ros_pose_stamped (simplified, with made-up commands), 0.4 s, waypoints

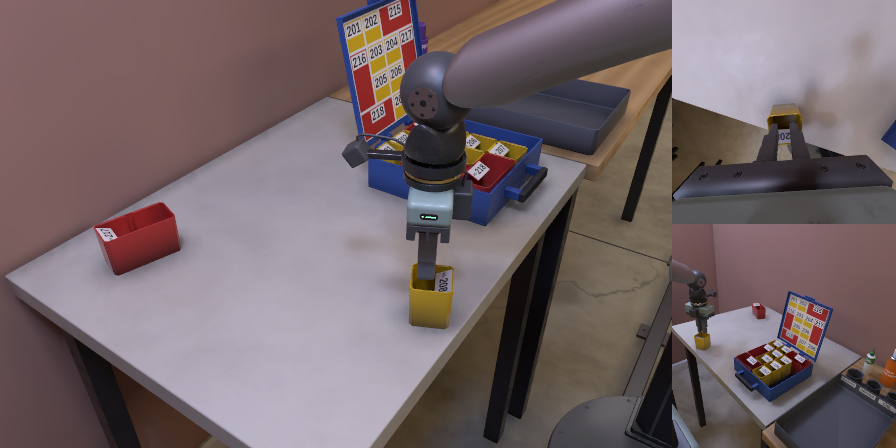R 378 -349 86, 0 0 -100, -90 -43 0, 16. Camera 891 -95 540, -65 -50 -57, -59 81 -3
pose: {position: {x: 0.3778, y: -0.3493, z: 0.0857}, orientation: {x: 0.846, y: -0.533, z: -0.002, w: 0.000}}
gripper: {position: 0.0158}

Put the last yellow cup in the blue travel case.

pose: {position: {x: 0.3776, y: -0.3493, z: 0.0561}, orientation: {x: 0.848, y: -0.529, z: 0.003, w: 0.000}}
